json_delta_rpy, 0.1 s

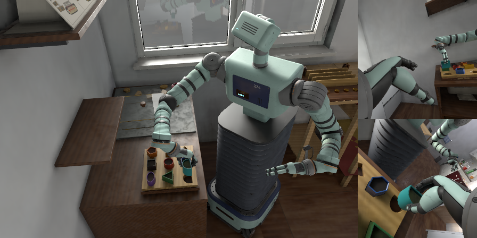R 493 -67 131, 0 0 -100, -72 70 0, 33, tips 13 16 105, 21 60 105, 6 62 106. L 309 249 163, 27 -74 -62, -84 14 -53, 81, tips 13 10 103, 18 -89 104, 3 -90 105. Base. Camera 1035 449 1005, -55 -55 -63, -68 73 -6

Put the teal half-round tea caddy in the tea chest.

{"right": {"position": {"x": -0.9, "y": -0.1, "z": -5.0}, "grip": 0.22}}
